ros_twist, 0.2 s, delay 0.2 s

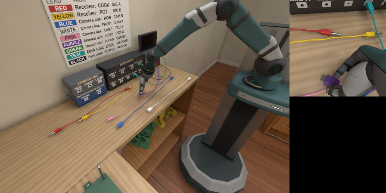R 388 -511 41, 56 22 -80, -55 -63 -55, 7, tips 15 31 124, 16 61 125, 7 45 63. Base. Camera 877 -42 540, -59 -52 -62, -66 75 0

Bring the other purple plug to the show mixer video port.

twist: {linear: {x: -0.043, y: 0.015, z: -0.002}, angular: {x: 0.54, y: 0.24, z: -1.13}}
gripper: {position: 0.000}
thumb: {thumb_x: 0.000, thumb_y: 0.000, thumb_z: 0.000}
index: {index_x: 0.000, index_y: 0.000, index_z: 0.000}
middle: {middle_x: 0.000, middle_y: 0.000, middle_z: 0.000}
cmd_vel: {linear: {x: 0.000, y: 0.000}, angular: {z: 0.00}}
